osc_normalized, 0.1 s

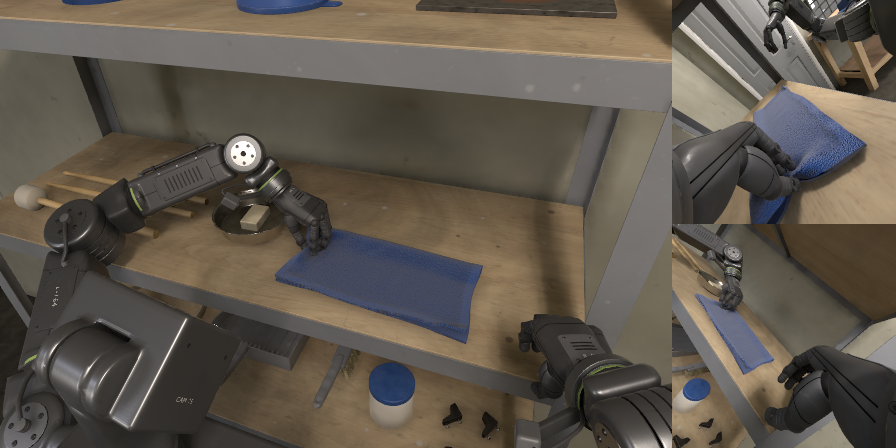R 289 -336 106, 35 13 -93, 87 33 37, 32, tips 13 17 104, 17 62 105, 4 61 105, -10 62 102, -23 63 92. L 492 30 16, -1 -15 -99, 7 99 -15, 7, tips 12 -24 106, 18 -42 106, 3 -45 106, -11 -41 103, -24 -42 92. Camera -87 -274 558, 73 32 -60, 37 -93 -5

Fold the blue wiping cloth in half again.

[0.000, 0.000, 0.000, 0.000, 0.000, 0.000, 0.19, 0.000, 0.000, 0.000, 0.000, 0.000, 0.000, 0.000, 0.000, 0.000, 0.000, 0.000, 0.000, 0.000, 0.000, 0.000, 0.000, -0.005, 0.000, 0.000, 0.000, 0.000, 1.00, 0.000, 0.000, 0.000, 0.000, 0.000, 0.000, 0.000, 0.009, 0.000, 0.000, 0.000, 0.000, 0.000, 0.000, 0.000]
